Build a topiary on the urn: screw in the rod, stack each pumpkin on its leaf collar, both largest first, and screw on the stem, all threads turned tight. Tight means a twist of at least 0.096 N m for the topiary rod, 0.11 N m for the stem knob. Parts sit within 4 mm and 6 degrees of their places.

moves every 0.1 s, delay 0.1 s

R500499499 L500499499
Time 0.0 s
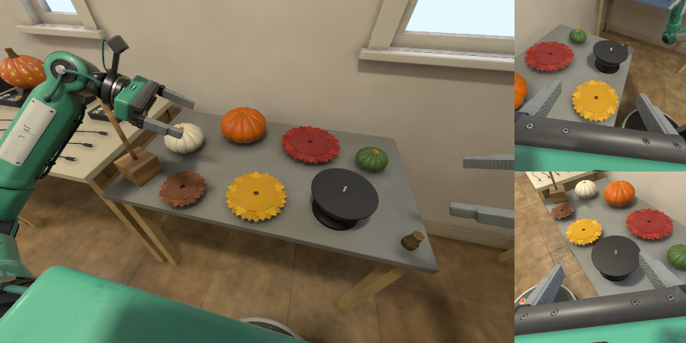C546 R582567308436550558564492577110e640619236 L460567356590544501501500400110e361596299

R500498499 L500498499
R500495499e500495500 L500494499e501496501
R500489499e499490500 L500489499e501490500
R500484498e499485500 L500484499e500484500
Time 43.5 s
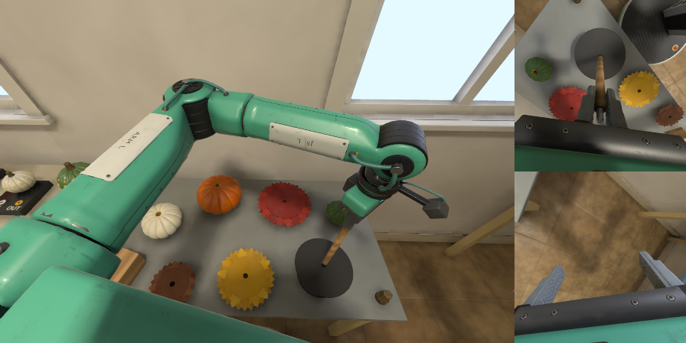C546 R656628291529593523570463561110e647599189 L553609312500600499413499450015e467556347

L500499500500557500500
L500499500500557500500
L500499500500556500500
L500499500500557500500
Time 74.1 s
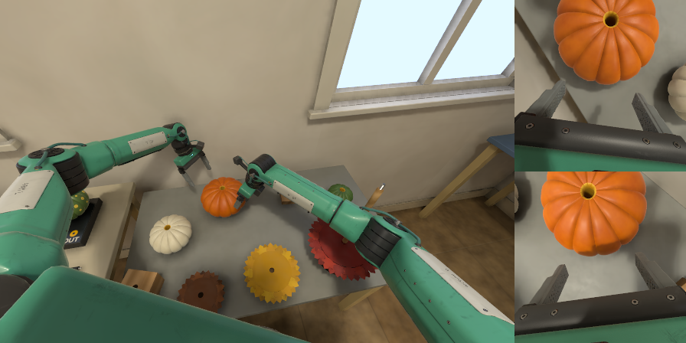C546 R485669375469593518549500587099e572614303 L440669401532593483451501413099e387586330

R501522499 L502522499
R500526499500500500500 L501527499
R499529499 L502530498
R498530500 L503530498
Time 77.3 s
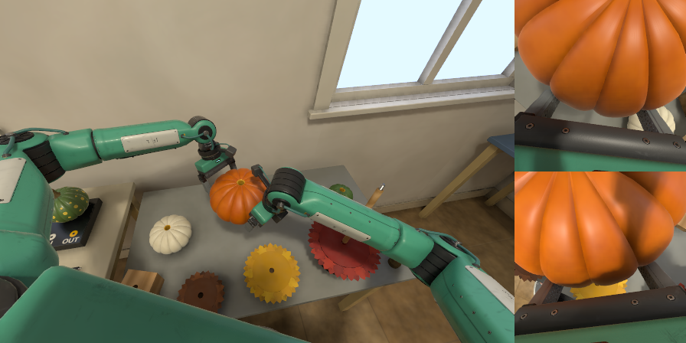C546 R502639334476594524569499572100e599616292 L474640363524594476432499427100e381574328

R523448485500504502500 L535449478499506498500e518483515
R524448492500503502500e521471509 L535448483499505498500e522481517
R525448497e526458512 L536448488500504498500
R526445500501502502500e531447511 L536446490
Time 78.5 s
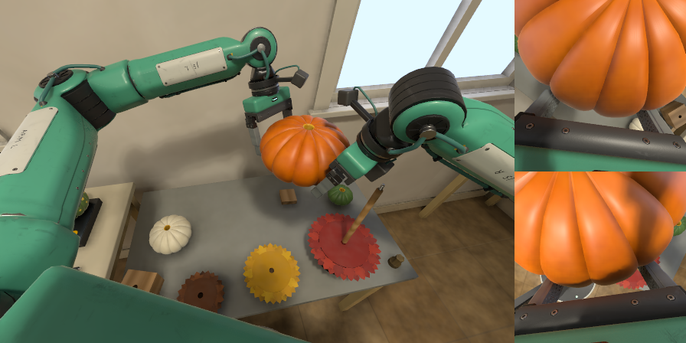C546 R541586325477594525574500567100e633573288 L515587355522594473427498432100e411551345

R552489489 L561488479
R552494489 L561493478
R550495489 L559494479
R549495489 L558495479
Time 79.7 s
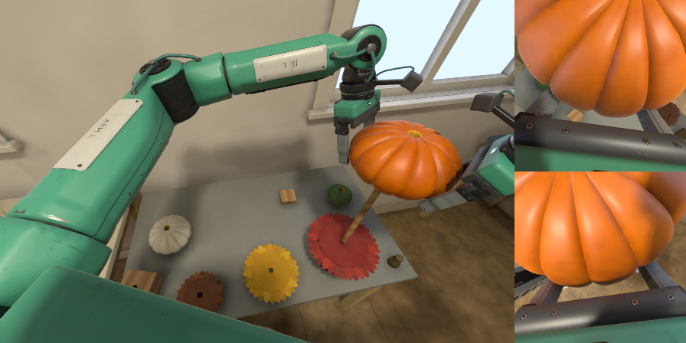C546 R586584316477594526575500566100e658571241 L559584346522594473426498432100e455547348

R496495501
hold
hold
hold
R493500502502500501500 L501499492501502497500
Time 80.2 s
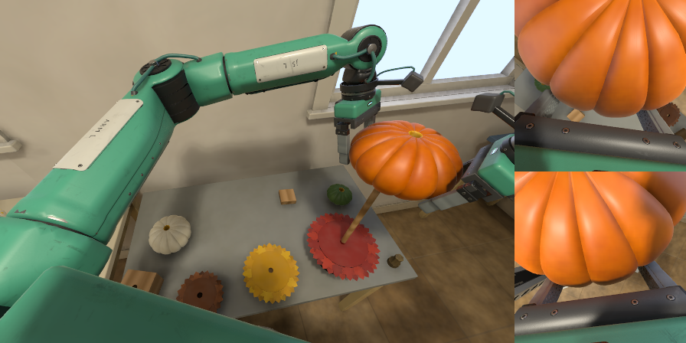C546 R586584316477594526575500566100e657571241 L560584345522594473426498432100e455547348

R493506501 L501505492e499501500
R493511501 L501509492501502498500e500503500
R494511501 L502510492e501506500
R495512501 L502511492e503511501
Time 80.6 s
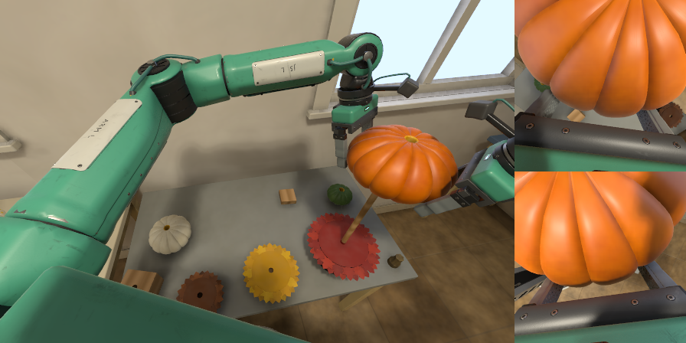C546 R586587316478594527575499566100e658572240 L559588346523594474426499432100e454547348

R495512502 L502511492e503511501
R495512502 L502511492e502508500
R495513501 L502513492e503509500
R495522501 L503521492
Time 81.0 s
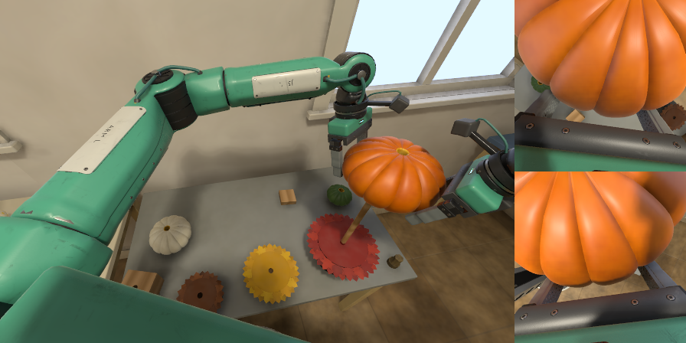C546 R585595316478594527575499566100e658574237 L559595345522594474426499432100e454552349

R495531502 L503531493
R495541501 L502541492
R495545502 L502544492
R495547502 L503547492
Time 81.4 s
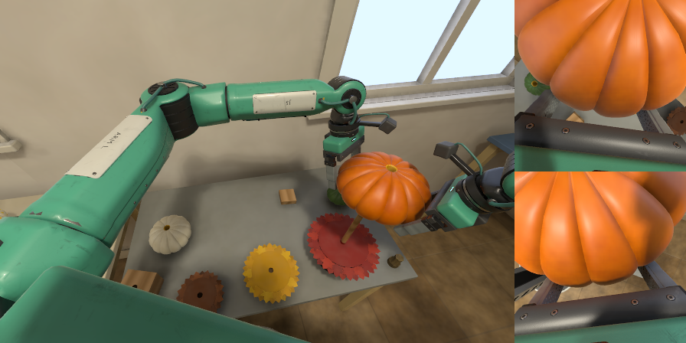C546 R585609316477594527575499566100e658578233 L559609345522594474426499432100e453559349

R495547502 L503547493
R495547502e497513497 L503547493
R495547502 L502548493
R496547502 L503548493
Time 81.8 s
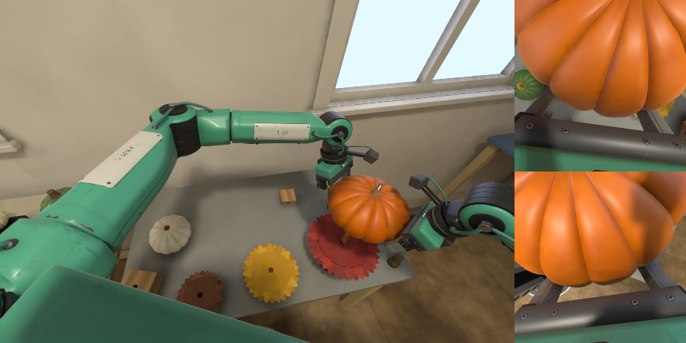C546 R585631316477594527575499566100e657583229 L559631345522594475426499432100e454571348

R496547503 L503547493
R495546503 L502547493
R495545503 L502545493
R496536502 L503537493
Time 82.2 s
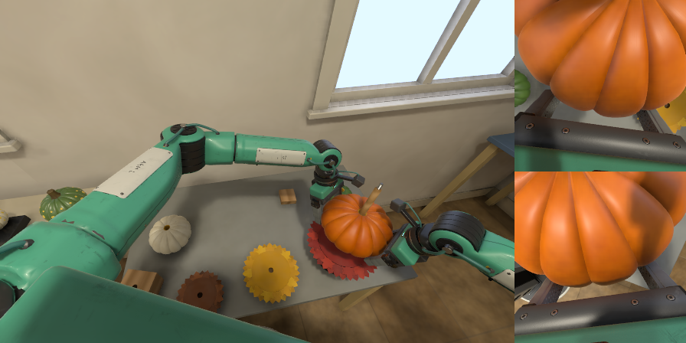C546 R585653315477594526575499567100e655590228 L559653345523594475426499432100e455583346

R496525502 L503526493
R495512503 L502513493
R495504503 L502505494
R496498503
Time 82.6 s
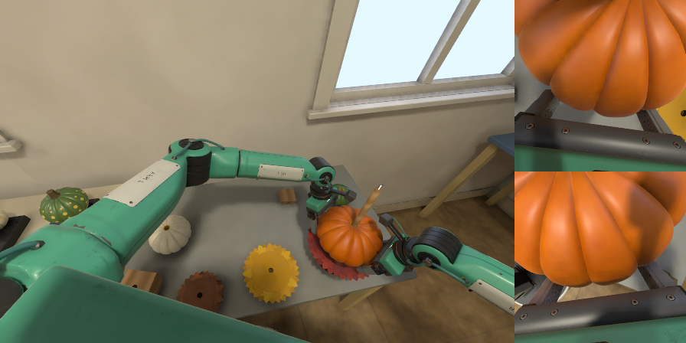C546 R585667315477594526574499567100e653596227 L559667345523594475426499432100e457590343

hold
hold
R500495499 L499496497
R504494494 L495495502
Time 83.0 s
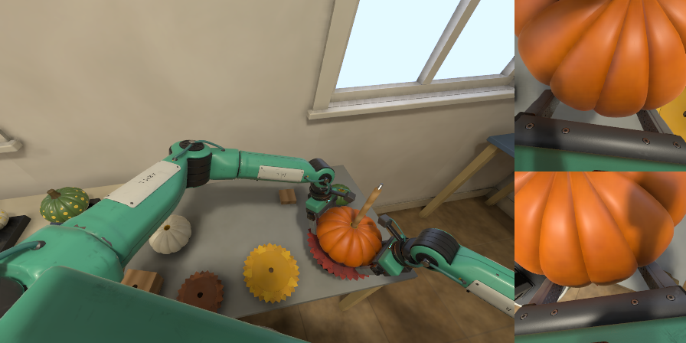C546 R585668315477594527574499567100e653596228 L559668345523594475426500432100e457591344

R509493488 L489495508
R511491482 L483496512
R512478479500500500500 L478500508500500500500
R509463477499498499500 L475502502501499500500
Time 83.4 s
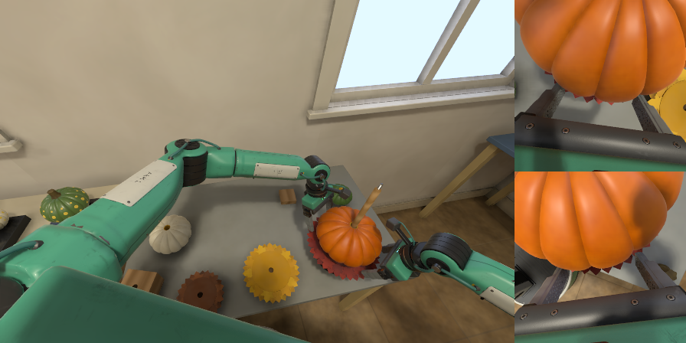C546 R589666311476593527575499567099e655592223 L555667348523594474425501433099e454590345

R498453479499497498500 L473504498502498501500e479496504
R485451484499497498483 L474504497502498502483
R470458491499497498500e500499515 L478504499
R459467498498497499500e496515532 L482503501501498501500
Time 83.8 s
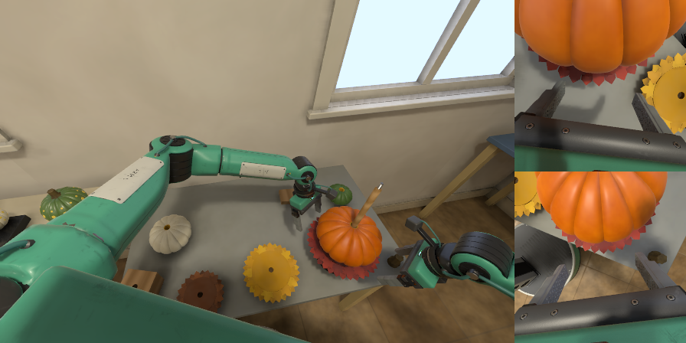C546 R589648304477594526573498569095e659581217 L545668349523595477427501432093e445589346

R451476505498498499500e491528547 L486502503501498501500
R448482508499498499500 L489502504501498501500
R446485509499498499500 L490501504501498501500
R446487509499498499500 L489501502501498501500
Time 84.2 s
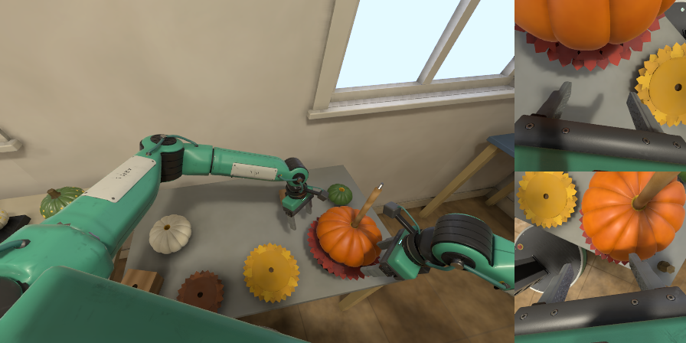C546 R570637305478595523570498571082e655590234 L539670350522595479429501430082e440588346

R445493507499498499500 L484502500501498501500
R446503504499498499500 L477505497501498502500
R453519500499497498500 L468508491501498502500
R461533495498497498500 L460509484501497501500
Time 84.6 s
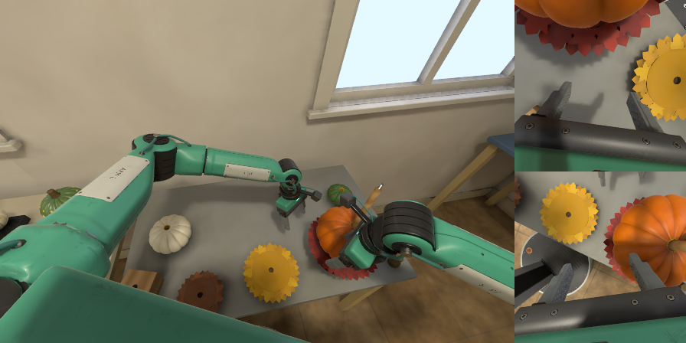C546 R548635308479595521568499573082e642604258 L533672350520596481431500428082e435588346

R473544490498498499500 L456510480502497501500
R483549487 L455511478501498501500
R490552485499499500500e494519484 L456511477501498501500
R492553486499498499500 L456511477500498501500
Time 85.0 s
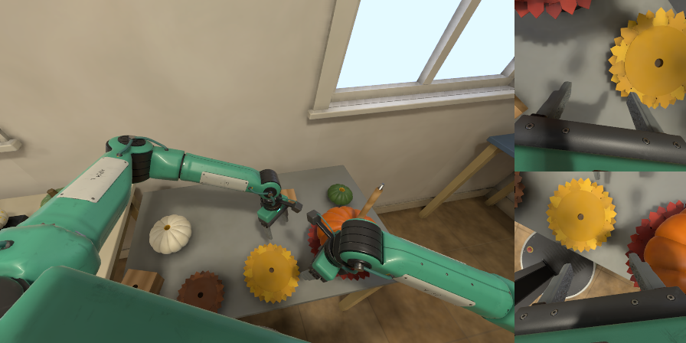C546 R536652304480596518566499575082e633615262 L516676343520597483433501425082e419588344

R493552487499498499500 L458510479500498501500
R493549487499499499500 L459510480500498501500
R494540488 L466509482500498501500
R495529491499499500500 L475506486e483497493
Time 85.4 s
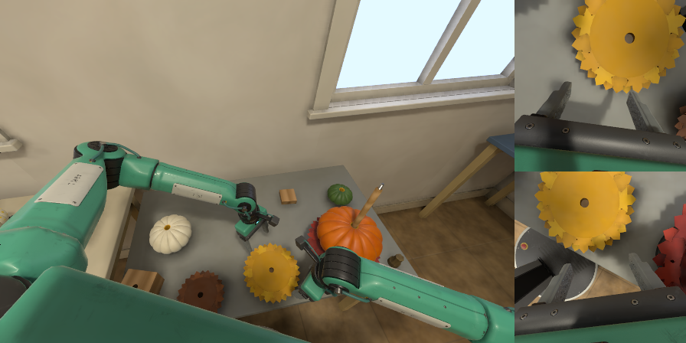C546 R533674299481597516564500577082e630623255 L498681334519597484436500423082e403588339

R498516495 L486503492e492497497
hold
hold
hold
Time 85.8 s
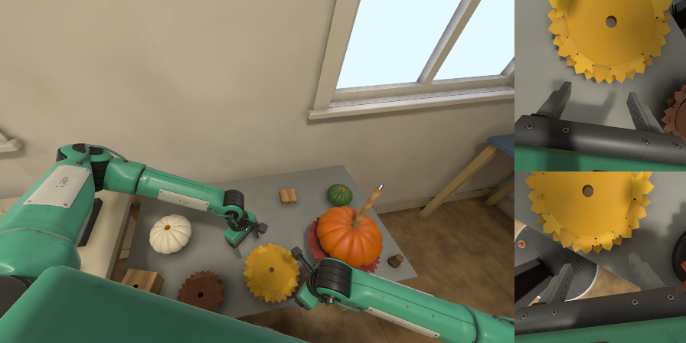C546 R532683297481597515563500578082e629626253 L492683330519597484437500423082e398588336

hold
hold
R499499499
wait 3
R499507500 L500507499501499500500
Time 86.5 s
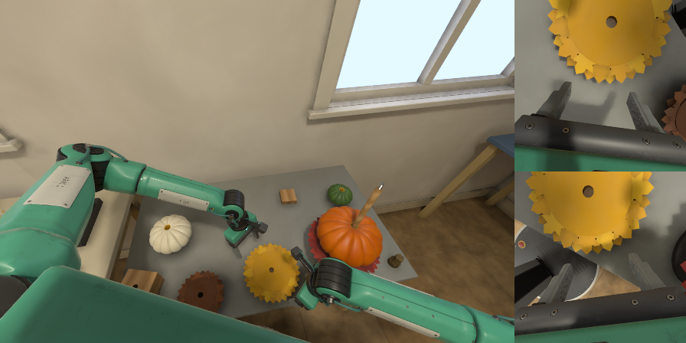C546 R532682297481597515563500578082e629626253 L492683330519597484437500423082e398588336

R498516500 L500515499
R497524500501500500500 L501524498
R497527501 L502526497
R495524503 L504523495
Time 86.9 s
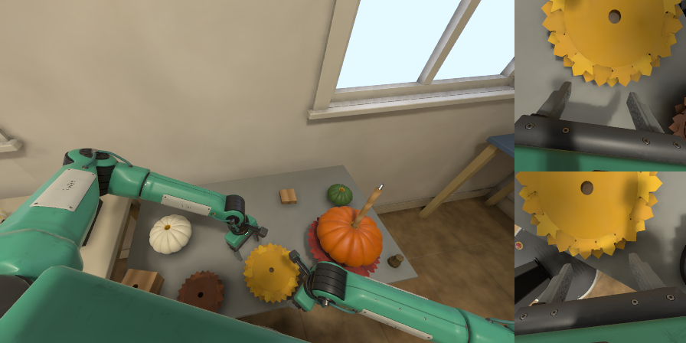C546 R531690297481597515563500578082e627628252 L492690330519597485437500422082e399591336

R494517504 L506517494
R493508505 L507508494
R493502505 L507502494
R494500504 L506499495
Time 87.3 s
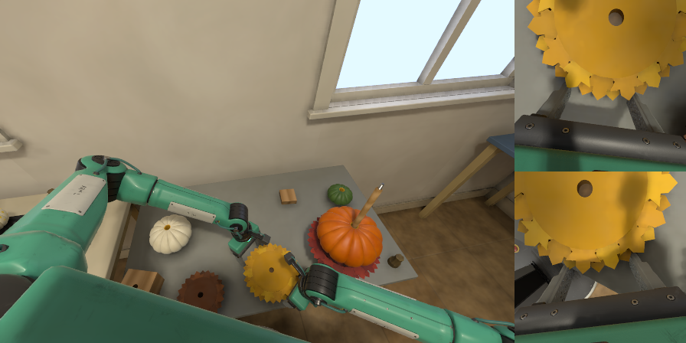C546 R529696299482597516563500578082e624631252 L494696328519597485437500422082e403596335

R493499503 L507499495
R493498502500500501500
R493498502
L506498495
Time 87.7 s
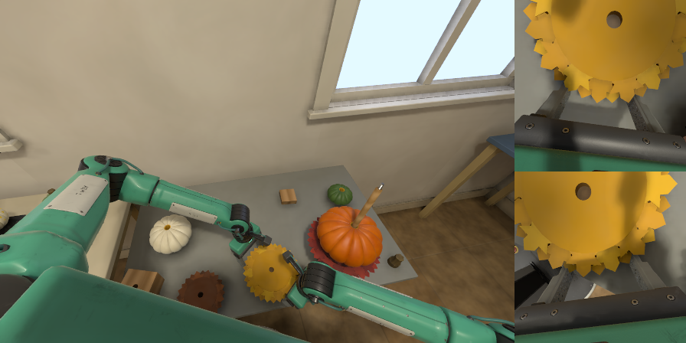C546 R528697300483597515564499577083e622631253 L494696328517597486436500423083e404597336

hold
L506497495
R494495502 L506495495
R495488501 L506488496
R496470502 L507471496
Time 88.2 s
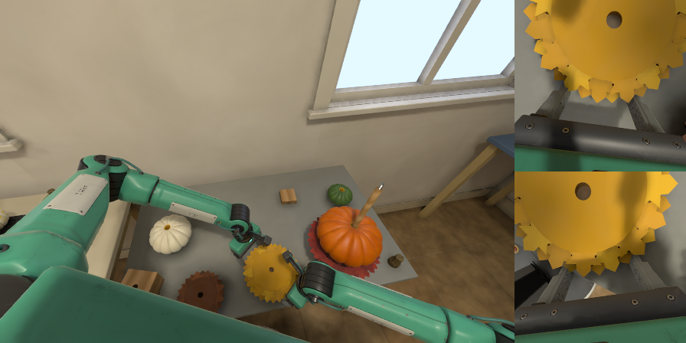C546 R528696300483597515564500577083e622632254 L494696328517597486436500423083e404596336

R498453502e508486513 L508454497e495477507
R500444503 L510445497
R503443504501498502500 L513444498
R505443504 L515443498
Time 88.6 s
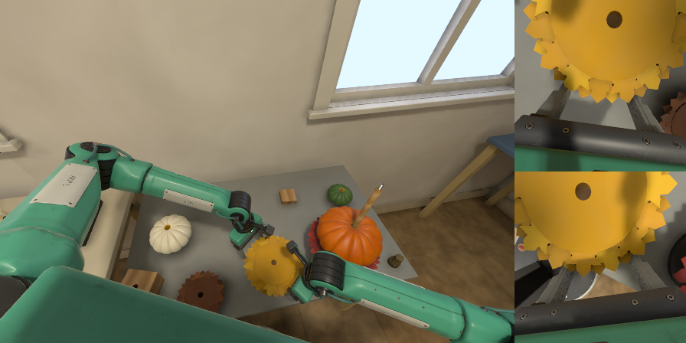C546 R530678300483597515564499576083e625627257 L496678328517597486436500423083e401588338

R506443505 L516442498
R506443504 L516443498e505473508
R506442505 L516443498
R506443504 L516443498
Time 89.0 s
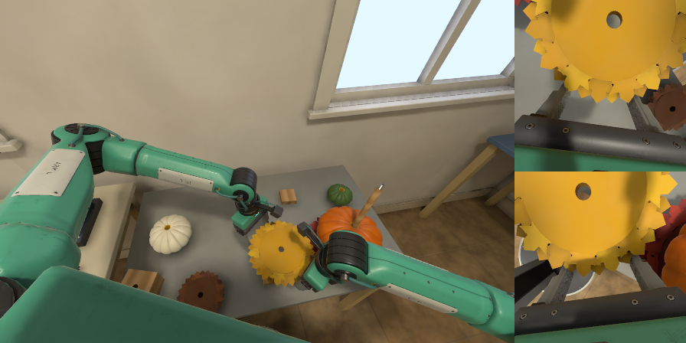C546 R534655302483597515564499577083e630619262 L500655329517598486437500423083e401577341

R506442504501498501500 L516442498499499498500
R506442504 L516443498
R506443504 L515443498
R506443504501498502500e507467520 L515443498e510471505
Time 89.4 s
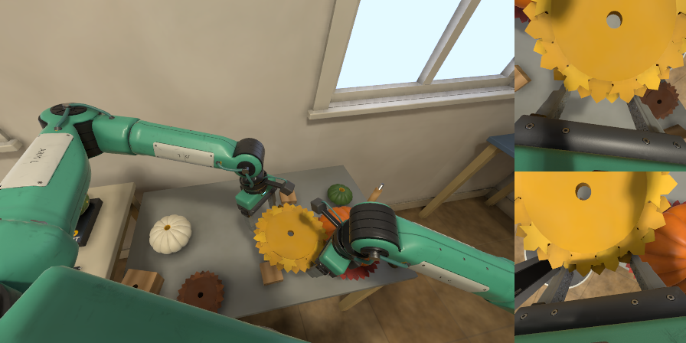C546 R539632303483597515564499577083e633609269 L505632331517598486437500422083e403566343

R506443504e511454520 L515443498499499499500
R507443504e513450517 L516443498
R509443505e513445512 L519443498499499498500
R516448507501498501500e517453500 L525448500
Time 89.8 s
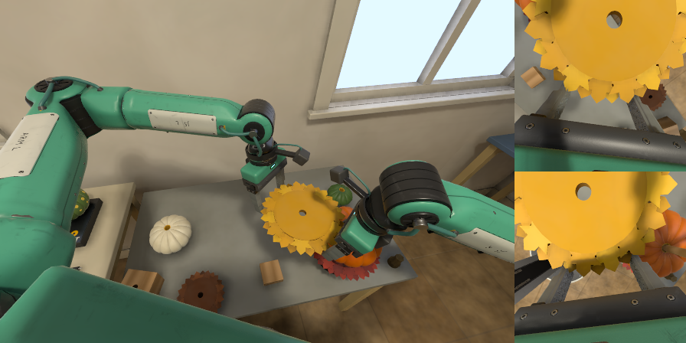C546 R544610304483597515564500577083e637592277 L509609332517598486437500422083e407554344

R524453509e519465488 L534453503499499498500
R534465511e522480475 L544465505
R543476513 L553475507
R548488514 L558487508
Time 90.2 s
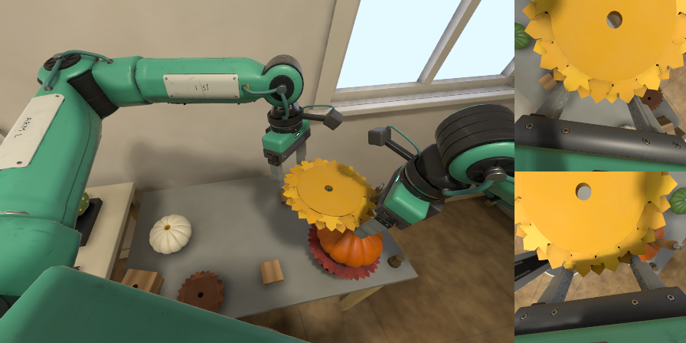C546 R557592308483597515563499577083e645576272 L523592336517598486438500422083e418544347

R549494515501498502500 L559494509
R547498515 L558498509
R544499514 L555499509
R536499512 L546499506
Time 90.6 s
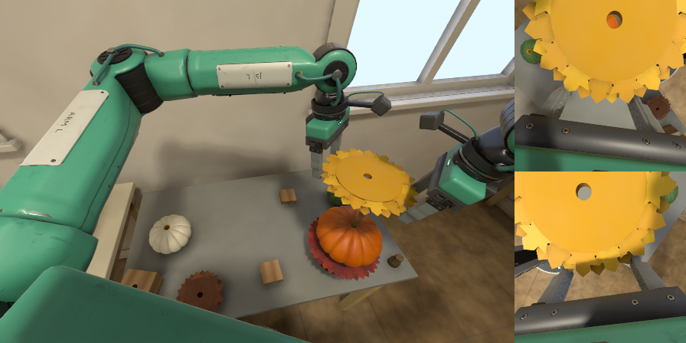C546 R579591314482597515563500578083e654574254 L544590341517598486438499422083e439542349

R525499509 L536498503
R510499505 L521498500
R500499503
hold
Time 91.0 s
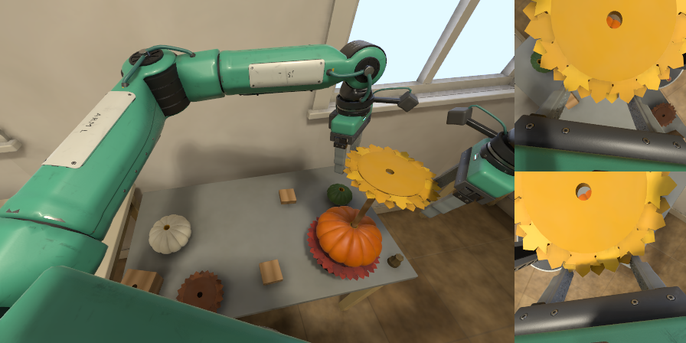C546 R590591318482597515563500577083e656573245 L555591344517598486437499422083e452543348

hold
hold
R494504500 L504504494
R493510499 L504510494
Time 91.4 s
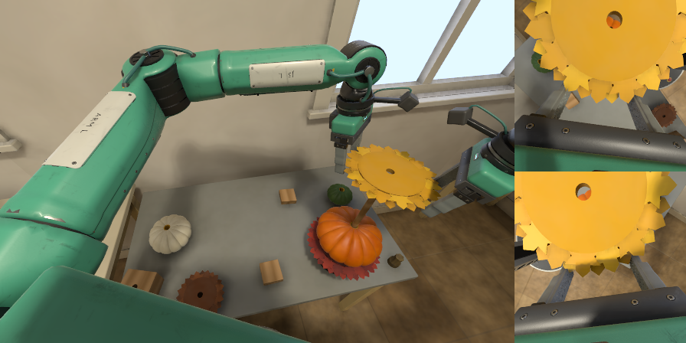C546 R590591318482597515563499578083e657573245 L556591344517598486438500422083e453543348

R493515500 L503515495
R493517500 L503516495
R494517499 L502517496
R495516499 L502516496
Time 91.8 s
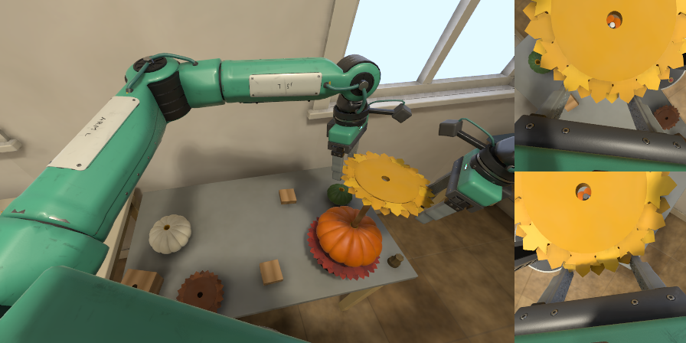C546 R590597317482597515563499577083e657575243 L555597344517597486438500422083e452546349

R495515499 L502515497e501508501
R495514499 L501514497e501507501
R495512499 L501512497e502505500
R495510499e500504500 L501509497e502506501
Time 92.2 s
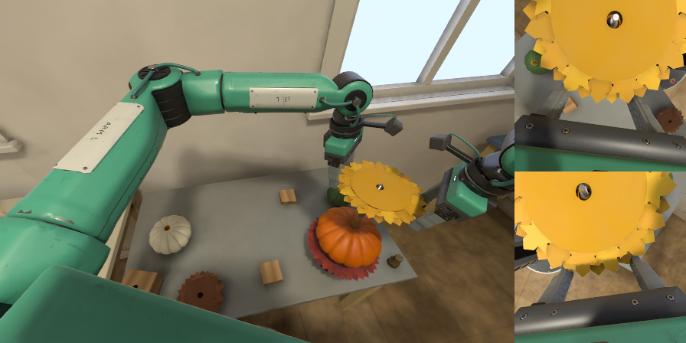C546 R590605317482597515563499578083e657577240 L555605344518597486438500422083e452550349

R495505499 L502503497
L502500497
hold
hold
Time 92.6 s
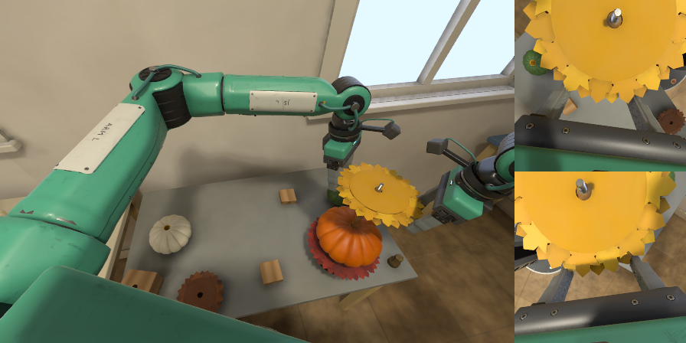C546 R590606317482597515563499578083e658577239 L555606344518597486438500422083e452550349

R495509500 L501508497
R495520500 L501519497
R496532499 L502532497
R496540499 L502540497
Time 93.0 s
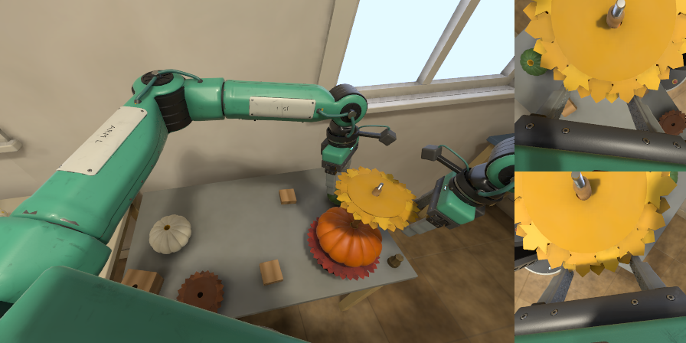C546 R590612317482597515563499578083e658578239 L555612344518597486438500422083e452553349

R495545499 L502545497
R495546499 L501546497
R495547499 L501547497
R495546500 L502546497500499499500
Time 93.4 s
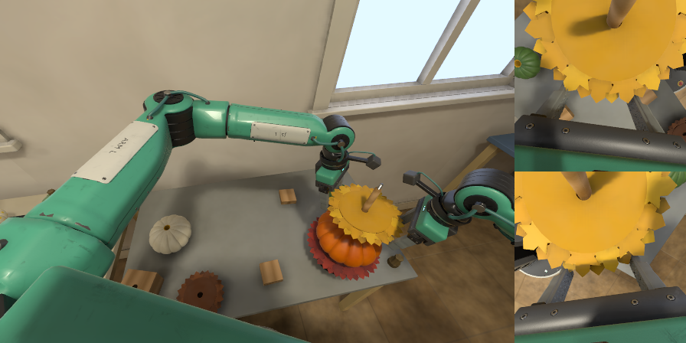C546 R590631317482597515563500578083e657583235 L555631344518597486438500422083e453563349

R496538499 L502538497
R496527499 L502527497
R495517499 L501516497
R495509499 L501509497
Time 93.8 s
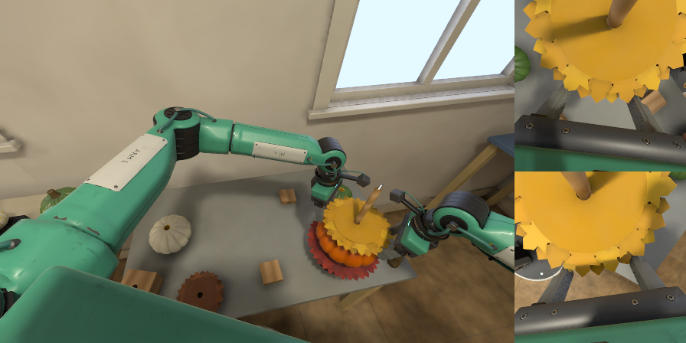C546 R590646317482597515563500578083e656588233 L555646344518597486438500422083e454572348

R495503499
hold
L502499498
hold
R496499499 L501499498
R500500496 L497499501
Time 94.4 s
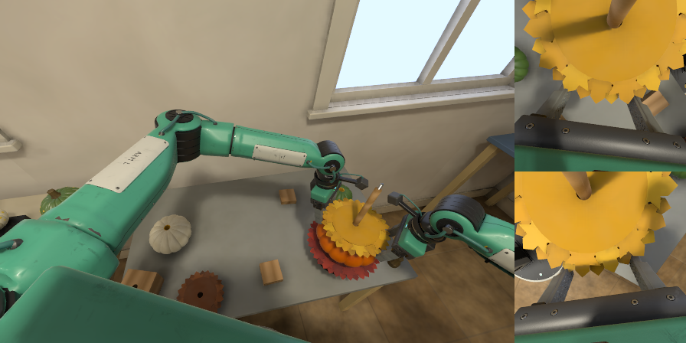C546 R590647317482597516563499578083e655589233 L555647344518597486438500422082e454573348

R504500492 L492499505
R511498488 L486498510
R514492487 L483493511
R510475489 L487475509
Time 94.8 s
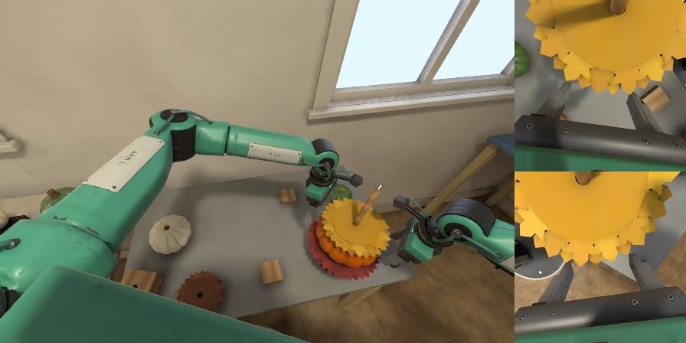C546 R593647314481597516562500578082e656587230 L552647347519597486438500421082e451573349

R505456493 L492456504e491475503
R501445497 L496445501e497468503
R500444498e502485507 L498444499
R499443499 L499444499
